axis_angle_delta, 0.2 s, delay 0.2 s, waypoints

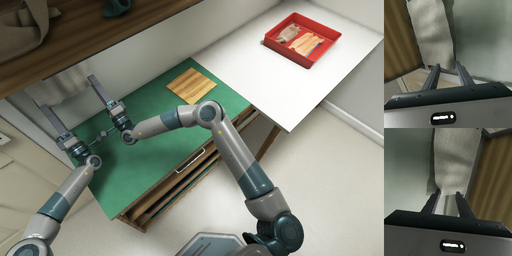R 899 -89 290, 82 1 57, -57 -1 82, 50. L 909 103 263, 82 1 57, 57 0 -82, 50. Base. Camera 201 15 903, 39 -35 -85, -66 -75 0

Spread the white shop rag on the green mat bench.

right position: 0.0 0.0 0.0; rotation: 0.05 -0.99 -0.11 0.5
left position: -0.2 0.1 -1.3; rotation: 0.21 -0.98 -0.05 0.1
base: 0.0 0.0 0.0
